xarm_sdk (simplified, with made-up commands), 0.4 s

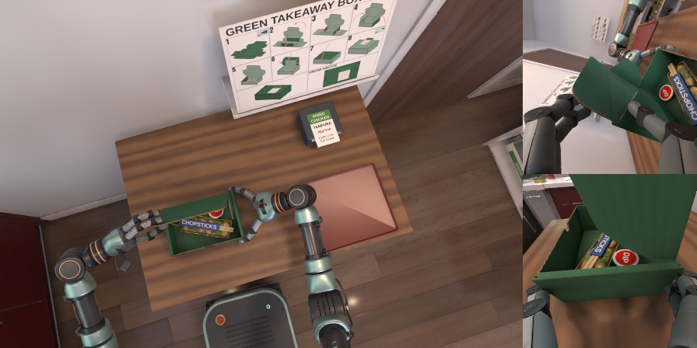R 541 -106 40, 3 86 -51, 100 -4 0, 126, tips 0 -83 140, 12 85 139, -12 82 142. L 556 88 217, 23 -97 -13, -23 7 -97, 53, tips 0 34 144, 12 -38 146, -12 -34 146. Base. Camera 423 -159 1147, 20 -5 -98, -25 -97 0
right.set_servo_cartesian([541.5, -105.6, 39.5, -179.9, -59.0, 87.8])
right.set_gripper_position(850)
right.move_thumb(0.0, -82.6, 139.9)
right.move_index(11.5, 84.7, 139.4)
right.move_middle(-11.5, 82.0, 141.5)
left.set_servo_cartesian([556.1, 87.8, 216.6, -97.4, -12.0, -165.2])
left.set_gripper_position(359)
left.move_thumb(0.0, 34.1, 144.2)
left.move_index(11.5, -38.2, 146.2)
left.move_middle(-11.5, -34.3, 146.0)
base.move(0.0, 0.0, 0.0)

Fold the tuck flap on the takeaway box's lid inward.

right.set_servo_cartesian([541.6, -105.5, 39.4, -180.0, -59.0, 87.8])
right.move_thumb(0.0, -68.5, 145.9)
right.move_index(11.5, 76.6, 143.4)
right.move_middle(-11.5, 65.2, 147.6)
left.set_servo_cartesian([543.6, 83.9, 209.3, -90.6, 3.5, -166.7])
left.set_gripper_position(329)
left.move_thumb(0.0, 34.9, 145.2)
left.move_index(11.5, -34.7, 146.2)
left.move_middle(-11.5, -34.6, 146.7)
base.move(-0.2, 0.2, 0.0)
